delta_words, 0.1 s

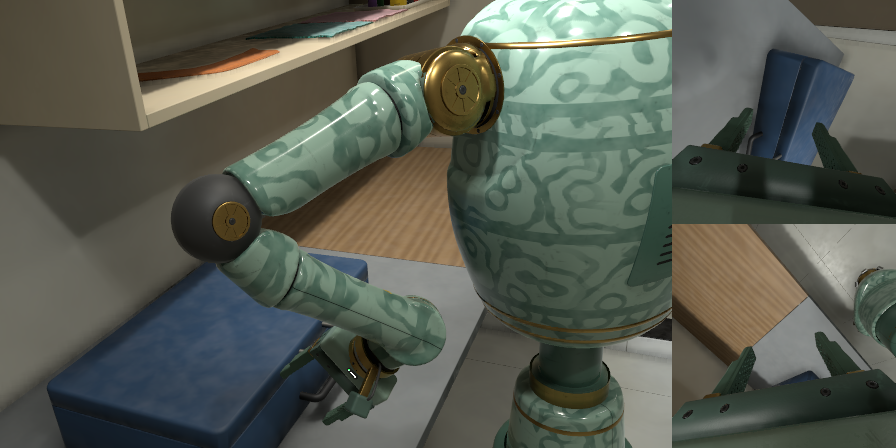R 351 425 1360, -24 93 28, 49 37 -79, 80. L -86 581 757, -69 65 32, -60 -76 25, 80. Base. Camera 748, -3 39 92, 100 9 0

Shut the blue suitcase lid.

done
